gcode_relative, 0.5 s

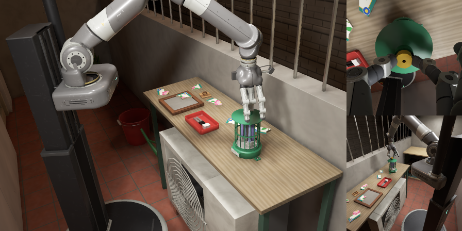R 708 -7 229, 0 -1 -100, 13 -99 1, 22, tips 0 -24 175, 30 95 176, 0 21 177, -30 100 175. Base. Camera 517 -1191 883, -8 86 -50, 99 4 -10

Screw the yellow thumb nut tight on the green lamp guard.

G91 G1 X-0.8 Y-0.5 Z-0.1 A0.0 B-0.1 C-33.8 S7.6
